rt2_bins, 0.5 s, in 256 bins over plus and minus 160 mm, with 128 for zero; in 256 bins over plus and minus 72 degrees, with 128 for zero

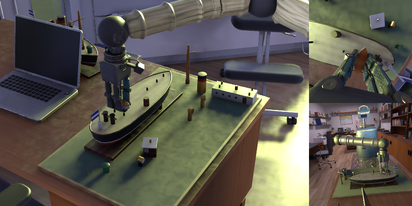R 745 288 882, 1 0 -100, -29 96 -1, 26. Camera -207 948 1657, 63 -53 -56, -65 -76 -2

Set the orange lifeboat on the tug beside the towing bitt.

0 128 128 121 128 128 129 255
